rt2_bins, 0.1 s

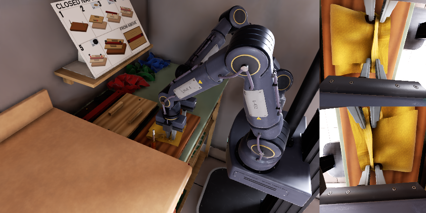R 397 104 43, -1 12 -99, 100 4 -1, 13. L 393 214 44, 1 -12 -99, -100 -4 0, 13. Base. Camera 161 797 680, 35 -71 -61, -89 -45 1

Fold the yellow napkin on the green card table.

0 127 128 128 128 128 128 212 127 128 128 128 128 128 210 128 128 128
